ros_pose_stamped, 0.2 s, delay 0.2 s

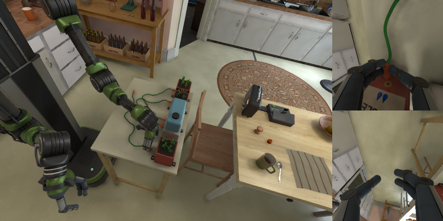R 462 -410 191, 36 -17 -92, -12 96 -23, 29, tips 0 -23 146, 12 22 147, -12 22 147. L 622 -70 49, 3 -38 -93, 14 92 -37, 6, tips 0 10 143, 12 -12 146, -12 -14 146. Base. Camera 723 -452 877, -7 63 -77, 96 25 12
right_pose: {position: {x: 0.4617, y: -0.4095, z: 0.1914}, orientation: {x: -0.082, y: 0.976, z: -0.104, w: 0.174}}
right_gripper: {position: 0.0287}
right_thumb: {thumb_x: 0.0000, thumb_y: -0.0235, thumb_z: 0.1457}
right_index: {index_x: 0.0115, index_y: 0.0223, index_z: 0.1465}
right_middle: {middle_x: -0.0115, middle_y: 0.0223, middle_z: 0.1466}
left_pose: {position: {x: 0.6219, y: -0.0698, z: 0.0486}, orientation: {x: 0.065, y: 0.979, z: -0.190, w: 0.030}}
left_gripper: {position: 0.0060}
left_thumb: {thumb_x: 0.0000, thumb_y: 0.0100, thumb_z: 0.1425}
left_index: {index_x: 0.0115, index_y: -0.0124, index_z: 0.1456}
left_middle: {middle_x: -0.0115, middle_y: -0.0138, middle_z: 0.1459}
base: {forward: 0.0000, left: 0.0000, turn_left: 0.000}

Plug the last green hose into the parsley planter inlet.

right_pose: {position: {x: 0.4615, y: -0.4093, z: 0.1915}, orientation: {x: -0.082, y: 0.976, z: -0.104, w: 0.174}}
right_thumb: {thumb_x: 0.0000, thumb_y: -0.0240, thumb_z: 0.1456}
right_index: {index_x: 0.0115, index_y: 0.0220, index_z: 0.1464}
right_middle: {middle_x: -0.0115, middle_y: 0.0227, middle_z: 0.1465}
left_pose: {position: {x: 0.6295, y: -0.0695, z: 0.0476}, orientation: {x: 0.058, y: 0.980, z: -0.192, w: 0.019}}
left_gripper: {position: 0.0000}
left_thumb: {thumb_x: 0.0000, thumb_y: -0.0084, thumb_z: 0.1329}
left_index: {index_x: 0.0115, index_y: 0.0034, index_z: 0.1386}
left_middle: {middle_x: -0.0115, middle_y: 0.0044, middle_z: 0.1378}
base: {forward: -0.0001, left: 0.0000, turn_left: 0.000}
